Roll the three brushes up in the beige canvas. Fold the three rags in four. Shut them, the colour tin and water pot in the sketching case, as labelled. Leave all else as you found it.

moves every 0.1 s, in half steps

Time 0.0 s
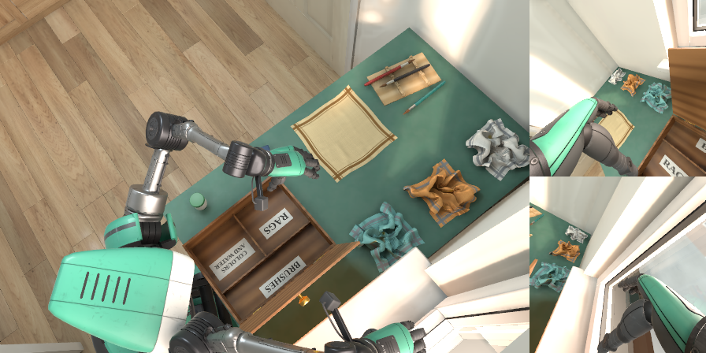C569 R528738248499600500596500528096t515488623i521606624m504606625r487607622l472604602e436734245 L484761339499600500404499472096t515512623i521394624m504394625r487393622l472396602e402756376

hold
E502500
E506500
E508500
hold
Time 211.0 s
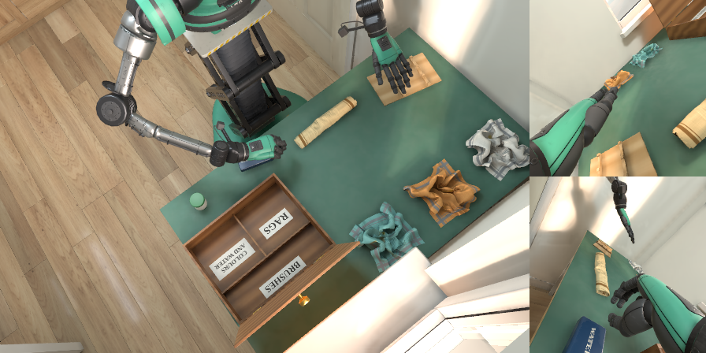C569 R466837394536593511588462528015t515531624i524562625m506562625r490540566l478539560e354776407 L553818447506599487457514589029t556396574i527357597m504346602r482355597l460377585e538759559

Le460572505
Le453578500
L500502503e448580494
Le442580486
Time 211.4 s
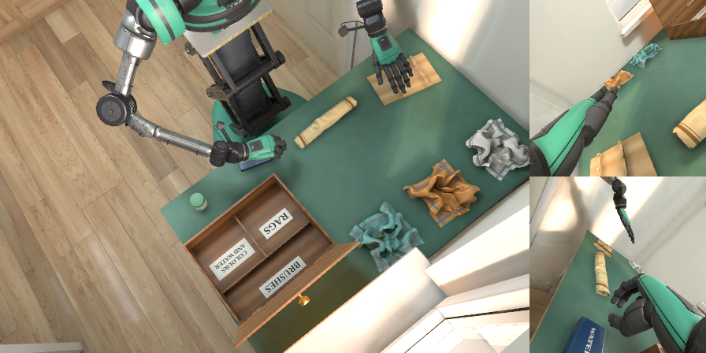C569 R466837394536593511588462528015t515531624i524562625m506562625r490540566l478539560e354776407 L553818447506599487457515589029t556396574i527357597m504346602r482355597l460377585e528774559

Le438580479
Le436576470
Le436570464
L500500500e457544473
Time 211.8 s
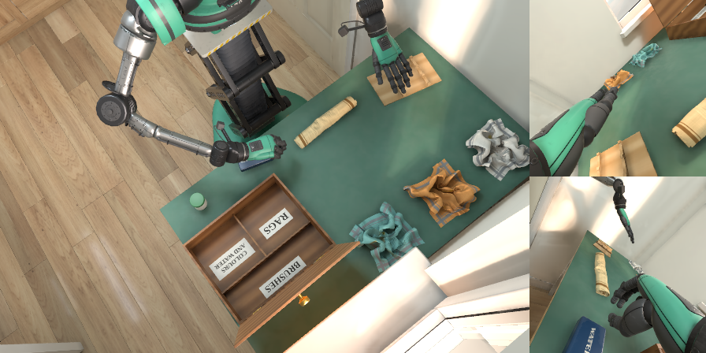C569 R466837394536593511588462528015t515531624i524562625m506562625r490540566l478539560e354776407 L553818447506599487457515589029t556396574i527357597m504346602r482355597l460377585e515790554

Le481518487
hold
L500500500501500502500
hold
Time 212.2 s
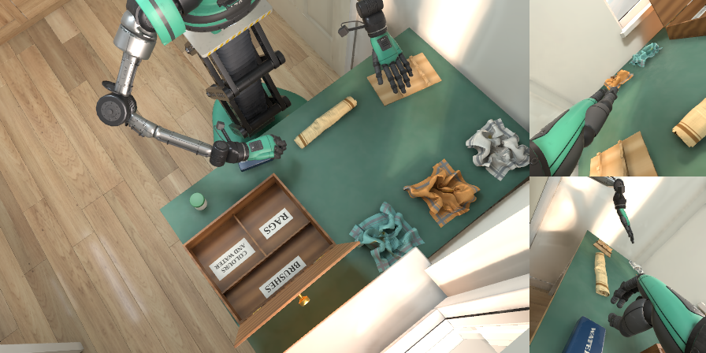C569 R466837394536593511588462528015t515531624i524562625m506562625r490540566l478539560e354776407 L554818447506599487457514589029t556396574i527357597m504346602r482355597l460377585e513792552

R504498502501502502500t500497501i500503501m500503500
R515492511502514506500
R526484522502524509500t500496500i500504500m500504500
R532482528503530510500t500496500i500504500m500504500e505474478
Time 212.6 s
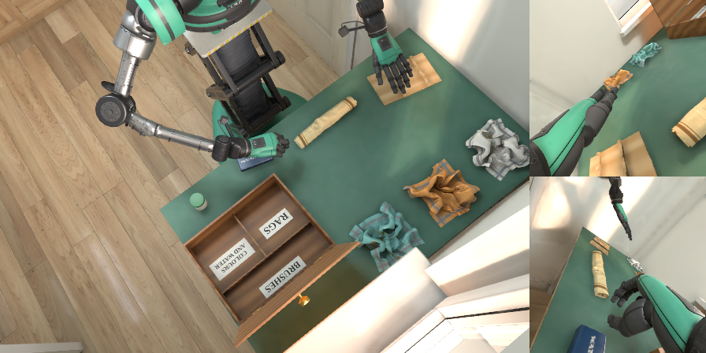C569 R468836395534593510591464522020t515529625i524565626m507565625r490540566l478539560e354774406 L553818447506599487457514589029t556396574i527357597m504346602r482355597l460377585e513792552

R534482529504530507500t500498500i500502500m500502500
R537486529504530507500t500495500i500505500m500505500
R538490530505530509500t500498500i500502500m500502500
R537492529503532510500t500494500i500506500m500506500
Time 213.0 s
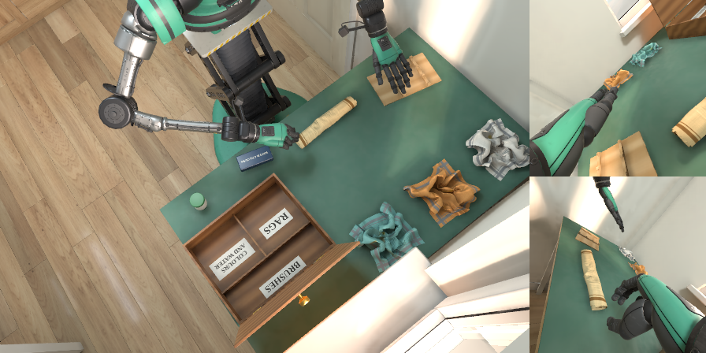C569 R476833402529596505596471500030t515524624i524569626m507570625r490540566l478539560e358775405 L553818447506599487457514589029t556396574i527357597m504346602r482355597l460377585e513792552

R537494526502534509500t500498500i500502500m500502500
R537496526502534509500t500493500i500507500m500507500
R537498526503532510500t500498500i500501500m500501500
R538500523503532510500t500493500i500506500m500506500
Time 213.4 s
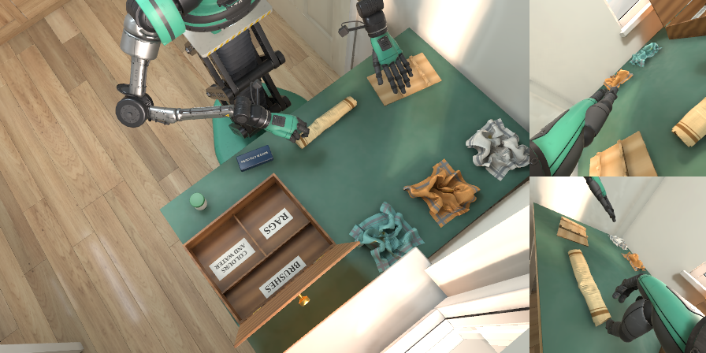C569 R482833407524597502595477480039t515520624i524574626m507574626r490540566l478539560e365788413 L553818447506599487457514589029t556396574i527357597m504346602r482355597l460377585e513792552

R539502525502532509500t500498500i500501500m500501500
R537504526502530509500t500493500i500507500m500507500e559542537
R537504529503530510500t500498500i500502500m500501500
R537504526502530512500t500493500i500507500m500506500
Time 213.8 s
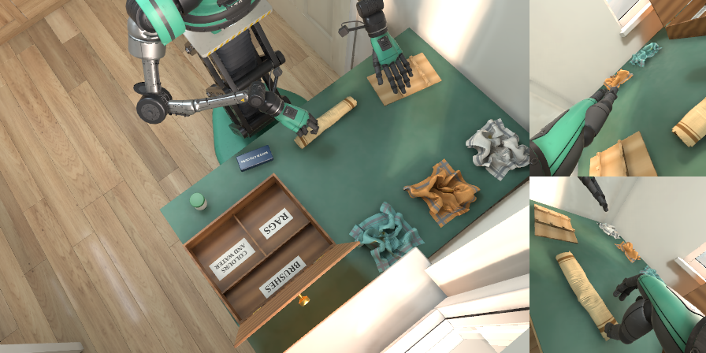C569 R491833412516599500589485456050t515514625i524580626m507580626r490540566l478539560e377797420 L553818447506599487457514589029t556396574i527357597m504346602r482355597l460377585e513792552

R539506528502532512500t500498500i500501500m500501500
R537506526502530509500t501493500i500507500m500507500
R537508526502530509500t501498500i500502500m500502500
R537510526503530510500t500493500i500507500m500507500
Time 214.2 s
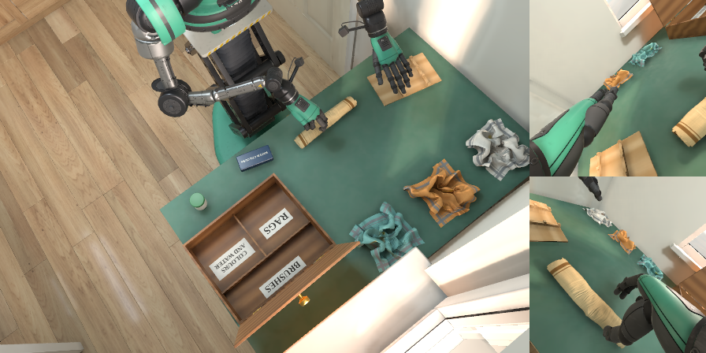C569 R498835418509600499578493438060t515509625i524585626m507584626r490540566l478539560e391802429 L554818447506599487457514589029t556396574i527357597m504346602r482355597l460377585e513792552

R537510526503530510500t500498500i500502500m500503500
R537510526502530509500t500493500i500507500m500508500
R533510524502528509500t500493500i500507500m500507500
R521506516502518506500
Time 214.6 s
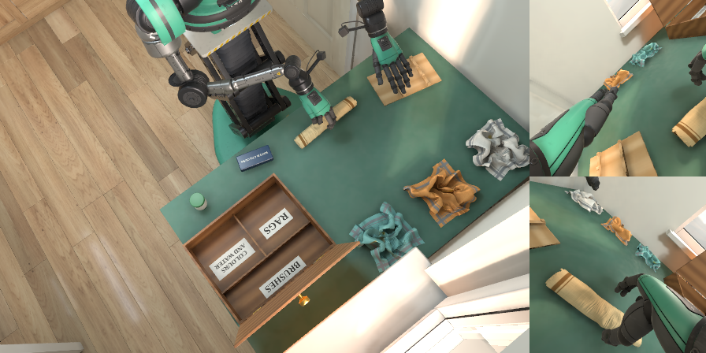C569 R505837423502600500565498424070t515504625i524590626m507590626r490540566l478539560e405803437 L554818447506599487457514589029t556396574i527357597m504346602r482355597l460377585e513792552

hold
hold
hold
hold
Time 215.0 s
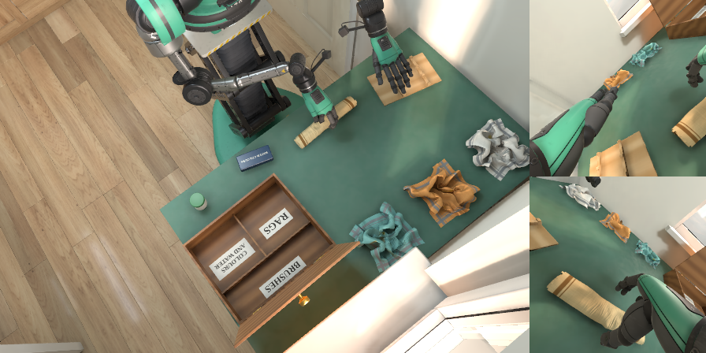C569 R507837424500600500561500421080t515499625i524594626m507594626r490540566l478539560e407803438 L553818447506599487457514589029t556396574i527357597m504346602r482355597l460377585e513792552

hold
Ri499501500m499499499
Rt500497500i497504500m499484496
Rt500493499i494508499m498460479
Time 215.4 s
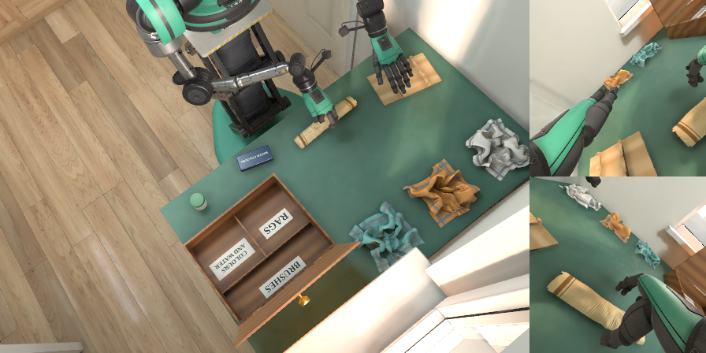C569 R507838424500600500561500421080t515499625i523595626m506593625r490540566l478539560e407803438 L554818447506599487457514589029t556396574i527357597m504346602r482355597l460377585e513792552

Rt500490499i493509498m500455461
Rt500491499i494507498m501467456
Rm502487469
hold
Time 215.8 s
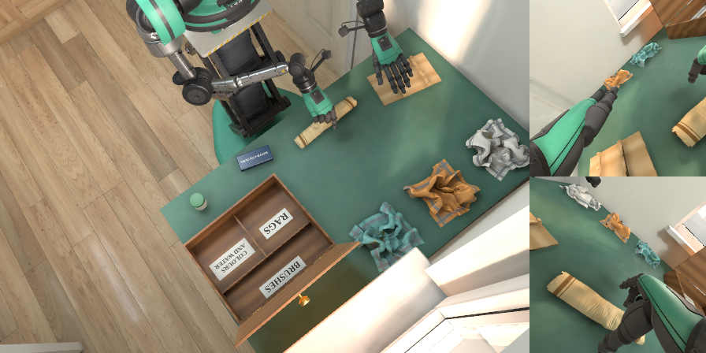C569 R507838424500600500561500421071t515489623i515606624m506544579r490540566l478539560e407803438 L554818447506599487457514589029t556396574i527357597m504346602r482355597l460377585e513792552

hold
Rt500504501i500499500
R499504498
R497510497t500511503i500495502m500500499r500500499
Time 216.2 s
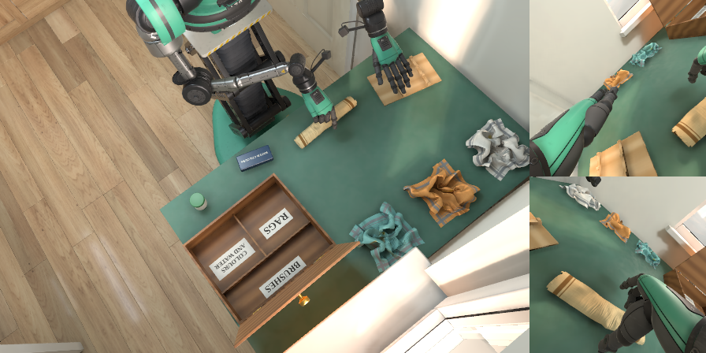C569 R507838424500600500561500421067t515491624i515605624m506543575r490540566l478539560e407803438 L554818447506599487457514589029t556396574i527357597m504346602r482355597l460377585e513792552

R498514494t500506501i500493502r500501500
R498514494t500507502i500490503r500500499
R496514495t500513502i500483503m500500497r500500498l501500498
R496516495t500501499i500497499m499500500r500500501l501500500
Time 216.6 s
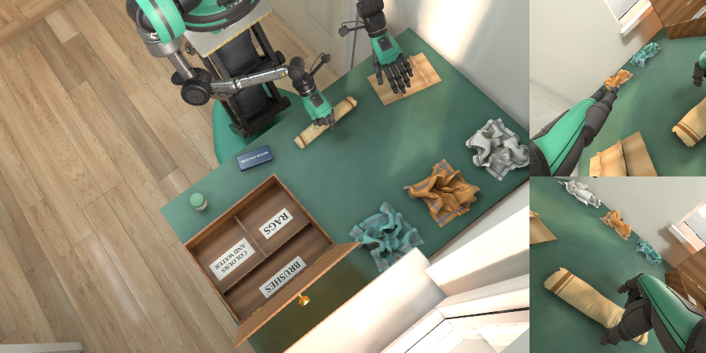C569 R506841423500600500561500421053t515500626i515594627m507543573r490540565l478539559e406803438 L554818447506599487457514589029t556396574i527357597m504346602r482355597l460377585e513792552

R497516497t500504498i500496497m500500501r500500501
R500516500t500501495i500498493
R501514502t500505493i500498497
R501514502t500504494i500495492
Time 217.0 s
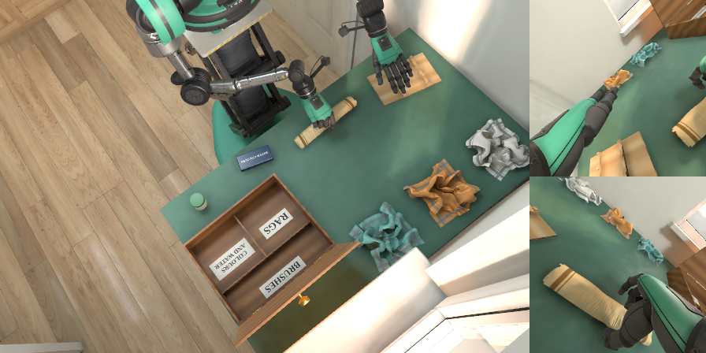C569 R506844422500600500561500421044t515506622i515587622m506543574r490540566l479539559e405804438 L553818447506599487457514589029t556396574i527357597m504346602r482355597l460377585e513792552

R500516500t500503494i500496492
R500516500t500504495i500496495
R500516500t500509496i500495501m500500498r500500499l500500499
R500514500t500502497i500500499m499500500r499500500l500499500
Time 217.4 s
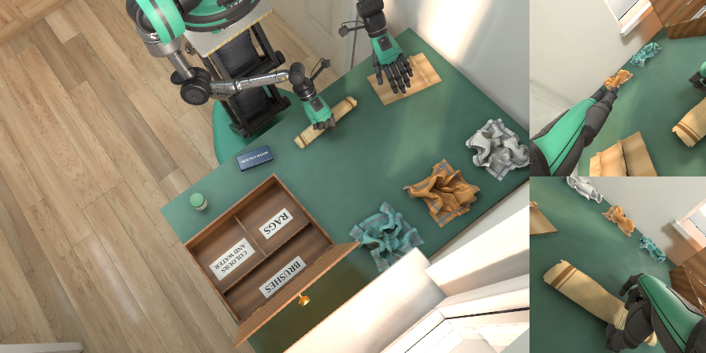C569 R506848422500600500561500421034t515513615i515581617m506543573r490540566l479539559e405804439 L553818447506599487457514589029t556396574i527357597m504346602r482355597l460377585e513792552

R500516500r499500500
R500514500t500498497i500501496m500500501r500500501l500500501e499498493
R500512500t500501499i500499500r501500500
R499508498t500506499i500494500m501500498r500501498l500501498
